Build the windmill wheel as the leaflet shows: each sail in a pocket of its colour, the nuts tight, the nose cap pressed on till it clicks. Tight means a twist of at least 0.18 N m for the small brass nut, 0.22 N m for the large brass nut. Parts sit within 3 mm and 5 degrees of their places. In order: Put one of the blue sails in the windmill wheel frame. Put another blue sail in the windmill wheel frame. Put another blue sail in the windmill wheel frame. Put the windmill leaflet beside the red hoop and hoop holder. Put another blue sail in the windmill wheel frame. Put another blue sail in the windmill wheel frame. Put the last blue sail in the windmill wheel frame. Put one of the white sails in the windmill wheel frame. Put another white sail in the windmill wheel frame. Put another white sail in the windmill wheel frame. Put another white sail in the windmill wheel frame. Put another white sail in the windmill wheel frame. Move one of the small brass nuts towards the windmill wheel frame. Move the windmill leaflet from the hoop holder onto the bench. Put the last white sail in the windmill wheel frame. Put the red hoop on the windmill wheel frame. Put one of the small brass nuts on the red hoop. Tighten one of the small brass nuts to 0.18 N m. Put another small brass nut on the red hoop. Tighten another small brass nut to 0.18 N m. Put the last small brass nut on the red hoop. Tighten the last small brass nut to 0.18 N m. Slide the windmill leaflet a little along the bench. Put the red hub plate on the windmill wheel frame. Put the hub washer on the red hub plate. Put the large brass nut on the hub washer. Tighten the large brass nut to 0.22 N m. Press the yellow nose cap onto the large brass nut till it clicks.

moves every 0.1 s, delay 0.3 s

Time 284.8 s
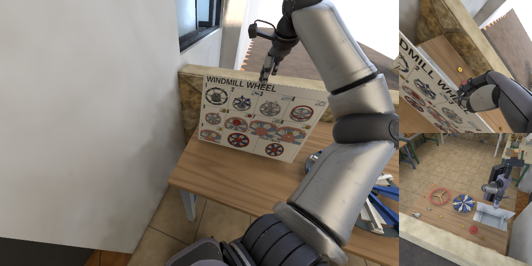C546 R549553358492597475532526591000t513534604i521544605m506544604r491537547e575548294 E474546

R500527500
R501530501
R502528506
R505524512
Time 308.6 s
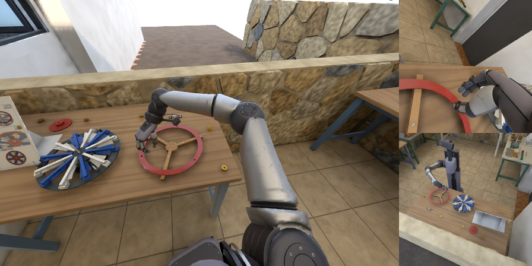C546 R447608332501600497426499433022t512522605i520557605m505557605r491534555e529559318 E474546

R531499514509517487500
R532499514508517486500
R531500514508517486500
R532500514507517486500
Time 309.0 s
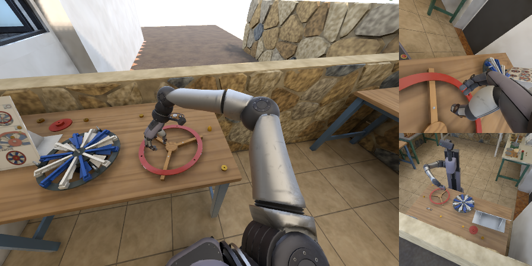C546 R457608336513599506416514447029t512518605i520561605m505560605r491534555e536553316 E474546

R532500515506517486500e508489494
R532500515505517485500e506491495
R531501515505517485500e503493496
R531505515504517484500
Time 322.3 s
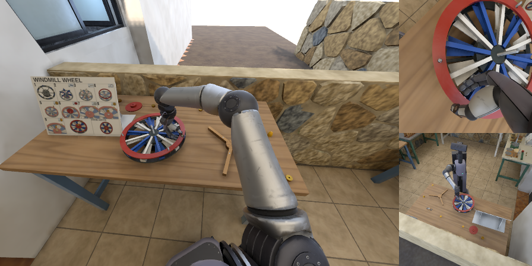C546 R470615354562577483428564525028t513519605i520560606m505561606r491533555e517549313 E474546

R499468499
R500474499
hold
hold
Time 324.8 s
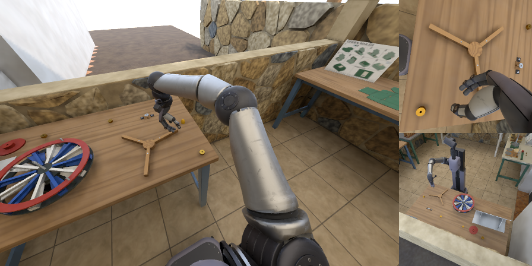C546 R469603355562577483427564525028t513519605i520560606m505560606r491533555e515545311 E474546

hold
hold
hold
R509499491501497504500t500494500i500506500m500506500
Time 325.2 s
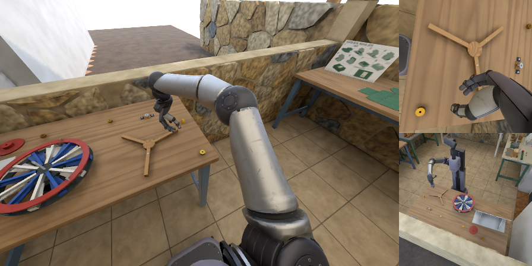C546 R469603355562577483428564525028t513519605i520560606m505560606r491533555e515545311 E474546

R520498482502494509500t500490500i500510500m500510500
R532497472503490514500
R539497465503488517500
R541498461503487518500
R541498460502487519500e586506480
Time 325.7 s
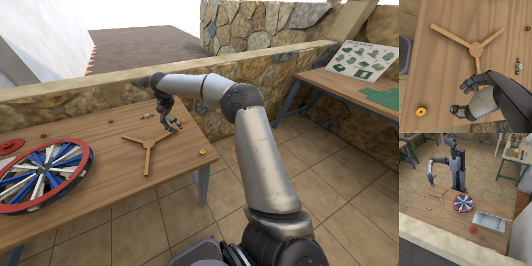C546 R473603352558580486423560523041t513513605i520567606m505567606r491533555e527541310 E474546

R537499467501487519500e579518481
R533499478500487519500e568528484
R525501495500487518500e551532489
R519504509499487518500
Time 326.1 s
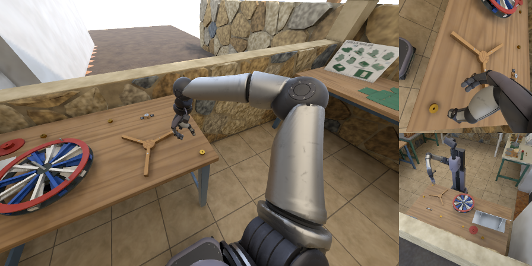C546 R484603342544589496412545514047t513509605i520570606m505569606r491533555e548539306 E474546

R516510517499487518500
R516518519498487518500
R515530515498489517500
R513539511498490514500
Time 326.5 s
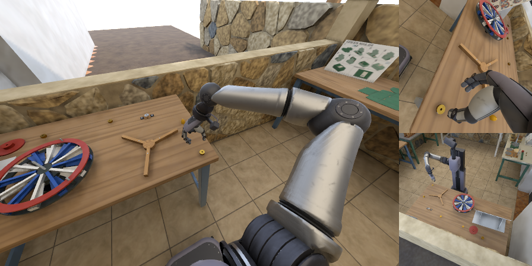C546 R493603339522598501402522499048t513509605i520570606m505570606r491533555e569551302 E474546

R509544506498493509500
R505541503499496505500
R502528501
hold
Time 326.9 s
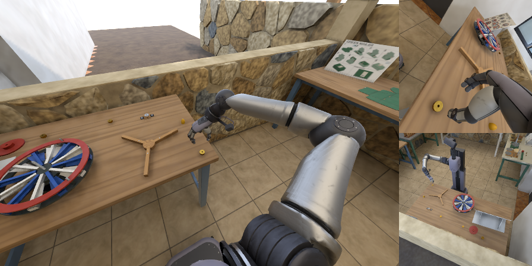C546 R497613344503600500401503485048t513509605i520570606m505570606r491533555e573561302 E474546

R499504499
hold
hold
hold
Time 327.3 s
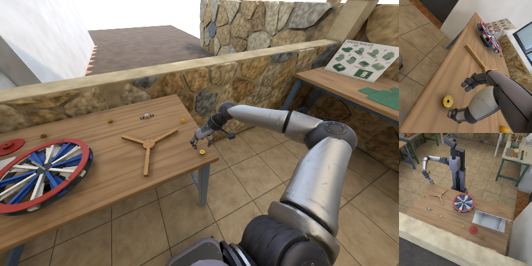C546 R498622345500600500401500483048t513509605i520570606m505570606r491533555e574563303 E474546

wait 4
R499511499t500506500i500495500m500495500
R499522499
R499529499t500506500i500495500m500495500
R500528500t500505500i500495500m500494500
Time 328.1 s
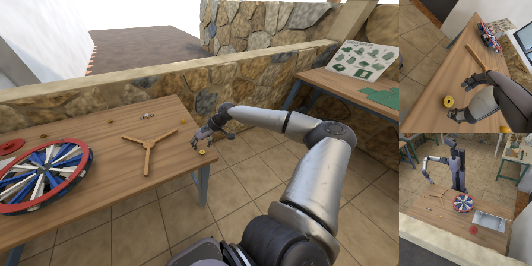C546 R498623345500600500401500483048t513509605i520570606m505570606r491533555e573563303 E474546

R500519500t500504500i500495500m500494500
R500510499501500501500t500504500i500494500m500494500
Rt500504500i500494500m500494500
R499500499t500504500i500494500m500494500
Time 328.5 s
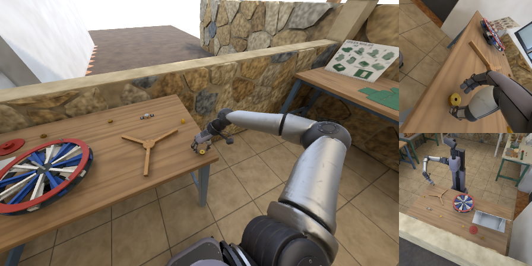C546 R498631345500600500401500483033t513516605i520563606m505562606r491533555e572565304 E474546

Rt500505500i500494500m500494500
Rt500505500i500494500m500494500
Rt499500500i500494500m500499500
Rt500505498i500497499m500497498
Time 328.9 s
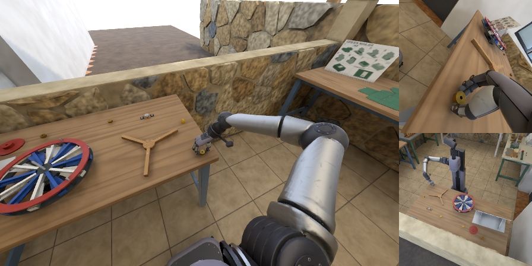C546 R498633345499600500401499483022t513520605i520556606m505555606r491533555e572566304 E474546

Rt501513497i499496498m500494497r500501499
Rt502520494i499494497m500492496r501500497
R500498499i499493497
R500496499i499492497m499491496r500500498
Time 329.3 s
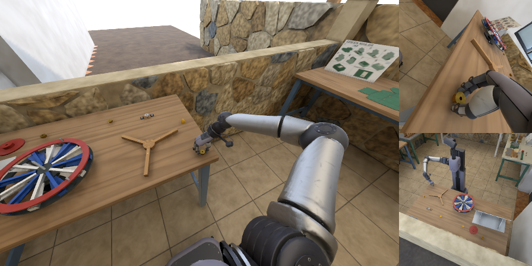C546 R498633345499600500401499483020t512520605i520552606m505553606r491533555e572566304 E474546

R500489499m499490496r500500498
R499479499r500500498
R499466499i498492498r500500498
R499456499
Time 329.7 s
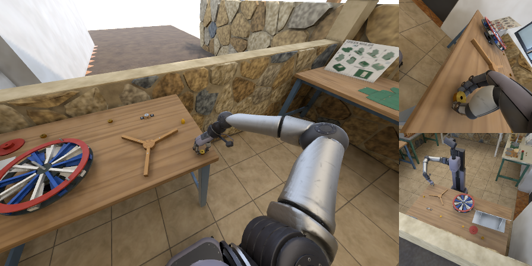C546 R498633345499600500401499483017t513523604i521552605m505553605r492534552e572566304 E474546

R499450499r500500498
R499449499
R500459499e502493496
R500474499r500501499
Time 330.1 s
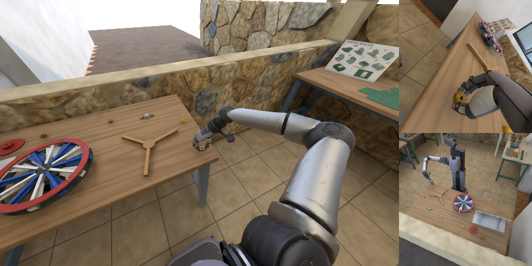C546 R498622345499600500401499483017t513523604i520552605m505553605r492534550e574562302 E474546

hold
hold
hold
Rr500501499
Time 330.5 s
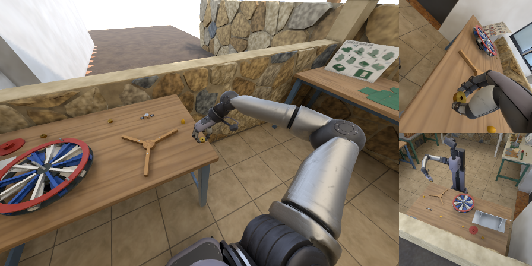C546 R498610345499600500401499483017t513523604i520552605m505553605r492534548e575560301 E474546

B500500501
B501504508
B503511520
R497499499 B505519536
B506526550
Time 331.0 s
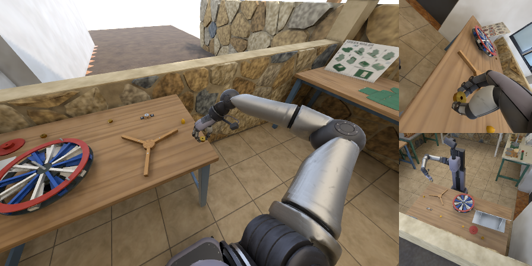C546 R498609345499600500401499483017t513523604i520552605m505553605r492536547e574560301 E474546

B507532561
B508537569
B508540575
B508540577
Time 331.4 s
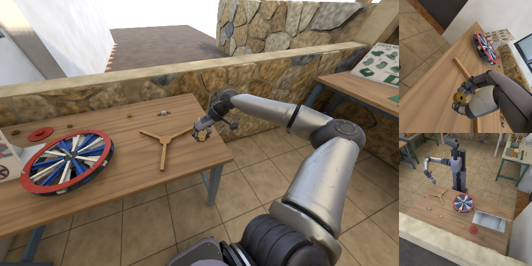C546 R498609345499600500401499483017t513523604i520552605m505553605r492536547e574560301 E474546

B508539575
B508536569
B507532561
B506526550
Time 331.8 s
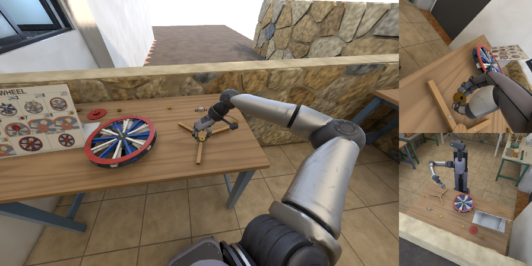C546 R498609345500600500401500483017t513523604i520552605m505553605r492536547e579560299 E474546

B504519536
R501499499500500500500 B503510521
hold
hold
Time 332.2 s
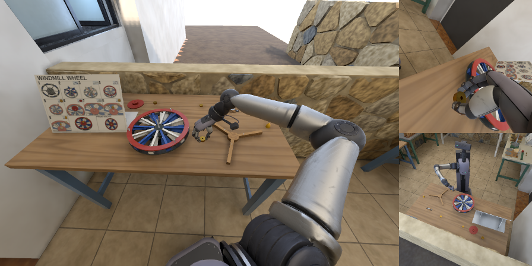C546 R499609345500600500401500483017t513523604i520552605m505553605r492536547e575560301 E474546

hold
hold
hold
hold
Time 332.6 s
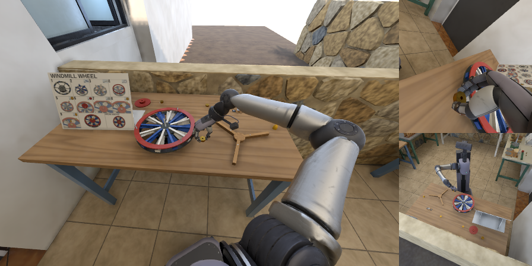C546 R498609345499600500401500483017t513523604i520552605m505553605r492536547e574560301 E474546

hold
R492493501500494500500
R482487502500488500500
R472487504500482500500
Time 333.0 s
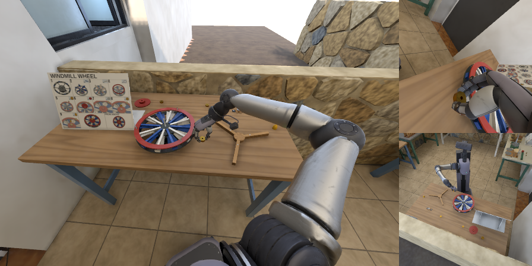C546 R498609345500600500401500483017t513523604i520552605m505553605r492536547e574560301 E474546

R466492504500478500500
R464497505500476500500
R463499504501475500500
R464499504501475500500
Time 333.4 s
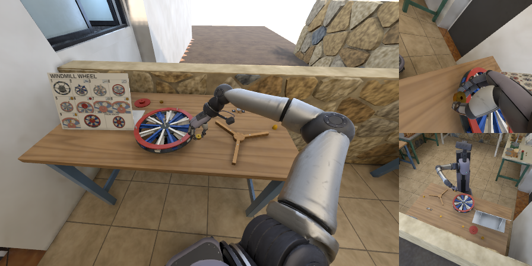C546 R493606346500600500405500470017t513523604i520552605m505553605r492536547e569557304 E474546

R465501504501476500500
R470506503500480500500
R476512503500481500500
R486510501500473500500
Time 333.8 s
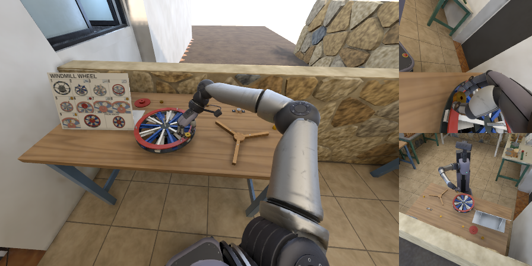C546 R480606348500600500419500442017t513523604i520552605m505553605r492536547e550555313 E474546

R493506500501462500500
R497501499501452500500t500517495i498491497r500501500
R498500499500451500500
R499499498500464500500
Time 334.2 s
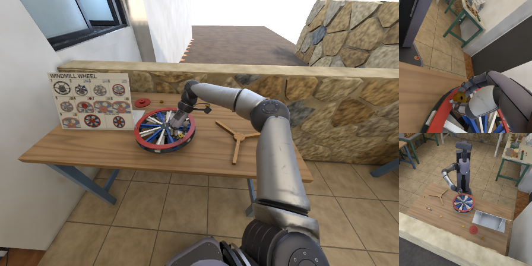C546 R474609349500600500439500420017t513523604i520552605m505553605r492536547e537558317 E474546

hold
R501499498500493500500
R501499499
hold
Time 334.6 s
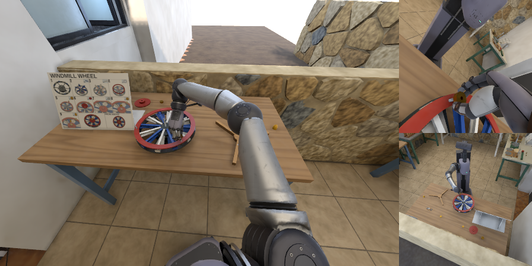C546 R474609349499600500480500402017t512523604i519552605m505553605r492537547e525560318 E474546

R499499499
hold
hold
hold
